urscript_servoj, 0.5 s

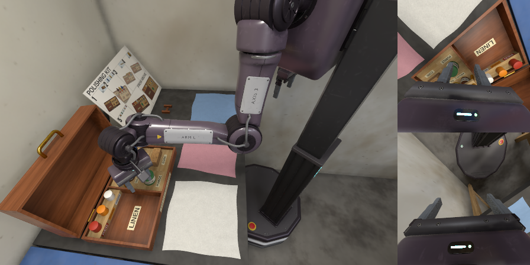R joints -60 23 -16 142 15 -78 13, 152 -188 933, 0 0 -100, 0 100 0, 110. L joints -11 11 50 98 58 -108 -108, 199 579 942, 0 0 -100, 4 100 0, 51. Torso joints 887. Base. Camera -173 619 1508, 52 -42 -74, -67 -74 -5
servoj([-1.0514, 0.4002, -0.2784, 2.4698, 0.2587, -1.3687, 0.2270]) # right
rq_move(0) # right
servoj([-0.1908, 0.1971, 0.8763, 1.7179, 1.0074, -1.8888, -1.8861]) # left
rq_move(137) # left
set_torso([0.887])
set_base([0.000, 0.000, 0.0000])

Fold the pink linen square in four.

servoj([-1.0505, 0.3972, -0.2771, 2.4686, 0.2578, -1.3691, 0.2247]) # right
servoj([-0.1476, 0.2159, 0.7514, 1.7097, 0.9783, -1.8816, -1.8116]) # left
set_base([-0.006, 0.002, 0.0698])
